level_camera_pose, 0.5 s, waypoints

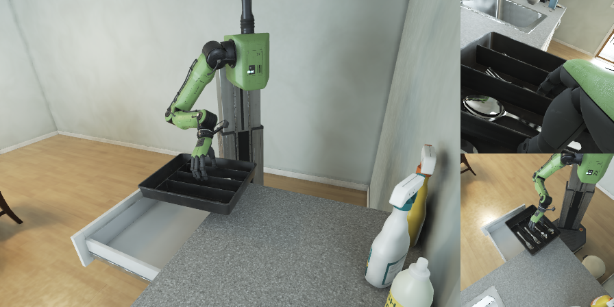R -106 477 838, 20 95 -23, -43 -12 -89, 66, tips 15 6 125, 20 86 125, 4 87 125, -13 88 122. Camera 1471, -3 43 90, 100 6 0
R473619460520595477457488411066t500500500i500500500m500500500r500500500

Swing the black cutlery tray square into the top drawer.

R452621462518595476452487413051t502546489i500475497m500486498r500494500
